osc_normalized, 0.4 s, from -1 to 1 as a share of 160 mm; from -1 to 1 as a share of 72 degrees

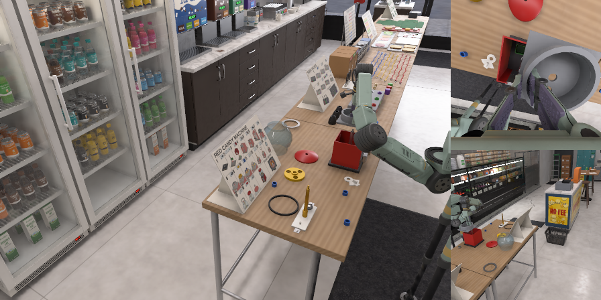R 605 -158 244, 0 0 -100, 26 -97 0, 12. Base. Camera 409 1404 998, 44 -73 -53, -87 -50 -3

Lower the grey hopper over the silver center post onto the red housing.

[-0.042, 0.152, -0.005, -0.004, -0.001, 0.001, 1.00, 0.000, 0.000, 0.000]
